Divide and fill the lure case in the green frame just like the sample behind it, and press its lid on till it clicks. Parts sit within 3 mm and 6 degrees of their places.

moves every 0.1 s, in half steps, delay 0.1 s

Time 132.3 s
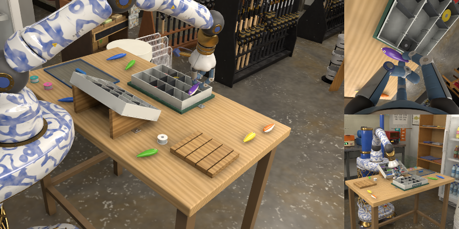C532 R529632524492596526553482583021t500529602i510504646m486508647e469543467

R475496507508430485500
R473496506508430485500
R473498506508430483500
R471500506510430483500
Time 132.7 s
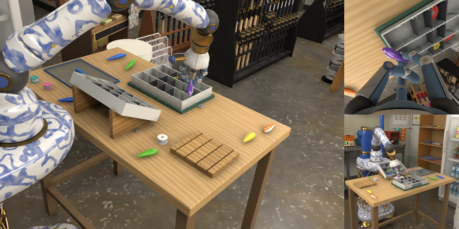C532 R524631525490596527502473596021t500528602i510504646m486508647e469541463

R469500506510432483500
R467502508510432483500
R466504510510434483500
R473514506510444485500
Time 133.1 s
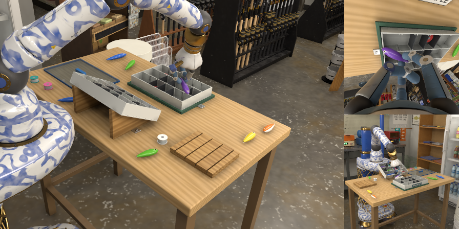C532 R516632527488595529448469579021t500529602i510504646m486508647e469539459

R479522503508458489500
R490518503503478494500
hold
hold
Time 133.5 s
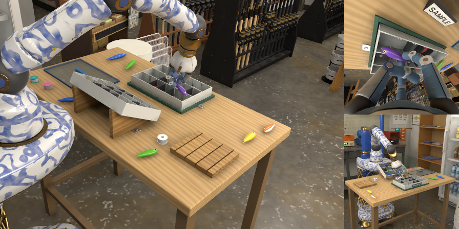C532 R514635528487595529436470570021t500529602i510504646m486508647e470540458

hold
R499504494511514506500
R497508490521528509500
R499514490515522506500
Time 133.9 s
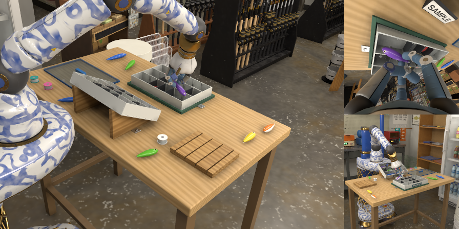C532 R514636527487592537444462574021t500528602i510504646m486508647e471540453

R501520496
R502528500502502500500
R503532496
R503530496
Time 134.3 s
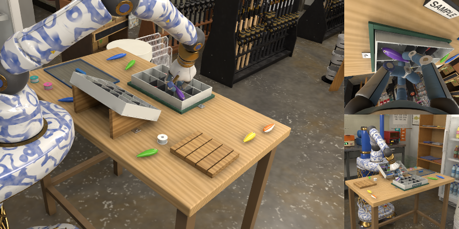C532 R514642526488591541447459575021t500529602i510504646m486508647e473542452

R502522498
R500514500
R500508500
R500504500
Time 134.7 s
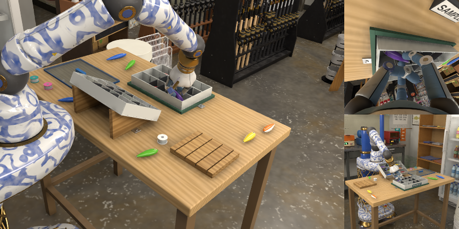C532 R514645526488591541447460575021t500528602i510504646m486508647e474544452

hold
hold
Rt500498500i503501500m497502500
hold
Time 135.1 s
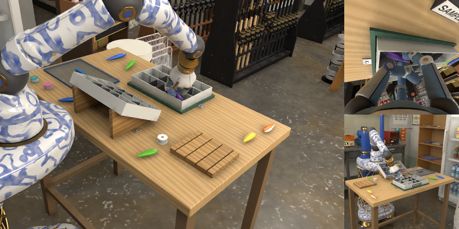C532 R514645526488591541447460575022t500527601i511505645m485509647e474544452

hold
Rt500500498i503501500
Rm500499500
Rt500501499i503501500m501499500
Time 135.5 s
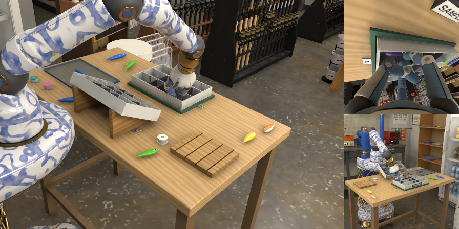C532 R514645526488591541447460575023t500527600i512506644m484509647e474544452

Ri503501500
Rt500501501i504501500
Rt500501502i505501501
Ri506501502
Ri507501502
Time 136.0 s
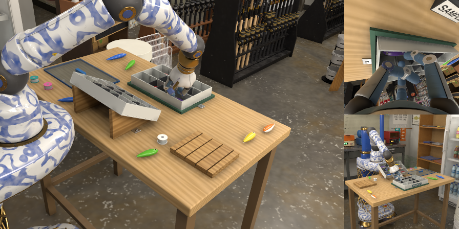C532 R514645526488591541447460575025t500528602i514507644m485509647e474544452

Ri507501503
Ri510503504m498499501
R498498500i510503503m497499501
R500492500i511503503m496499502
R505472497497510504500m495499501
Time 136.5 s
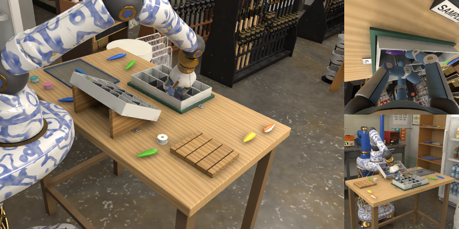C532 R514644526488591541447460575029t500529602i519509647m485509648e474544452

R512456489495522507500i506501501m495500501
R523462477492540515500i497499499m499501499
R537478465489556521500i493499499m502501499
R541492463489566525500i492499499
